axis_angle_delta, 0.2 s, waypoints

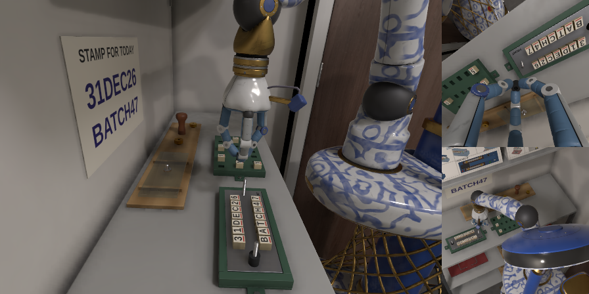R 439 172 105, 1 -2 -100, 86 51 0, 11, tips 0 -13 146, 13 7 146, -11 7 146. Base. Camera 492 611 307, -3 -91 -40, -100 0 5

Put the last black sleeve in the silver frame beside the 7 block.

position: -1.0 2.1 -1.8; rotation: 0.84 0.53 0.13 0.4; gripper: 0.0; thumb: 0.0 0.5 -0.2; index: -0.7 -0.3 -0.4; middle: 0.6 -0.3 -0.3
base: 0.0 0.0 0.0
